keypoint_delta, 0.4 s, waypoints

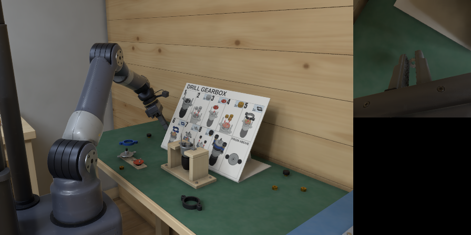R -51 433 1347, 50 87 -2, -5 0 -100, 13. Base. Camera 492, 0 28 96, 100 1 0

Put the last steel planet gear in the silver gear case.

R475450415493500515503501541 B500500500
